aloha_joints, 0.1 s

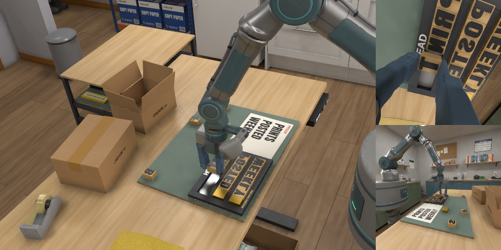R joints 6 47 106 0 26 -79, 562 -56 62, 1 0 -100, -95 30 -1, 35. Torso joints 253. Base. Camera 362 856 982, 23 -75 -62, -97 -21 -10
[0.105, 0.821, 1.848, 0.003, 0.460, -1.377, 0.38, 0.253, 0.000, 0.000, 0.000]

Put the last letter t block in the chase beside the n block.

[0.104, 0.820, 1.853, 0.002, 0.463, -1.375, 0.28, 0.253, 0.000, 0.000, 0.000]
